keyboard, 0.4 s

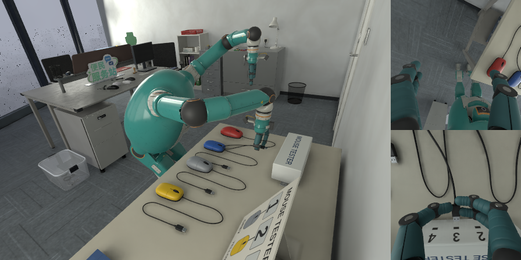R 238 531 764, -2 100 1, 55 0 84, 7, tips 0 -14 129, 12 7 130, -12 13 130. L 293 352 1185, 0 100 0, -26 0 -97, 126, tips 0 75 145, 12 -74 147, -12 -74 147. Base. Camera 589, -4 48 87, 100 8 0

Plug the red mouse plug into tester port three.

R> d24 f22 s19 x7
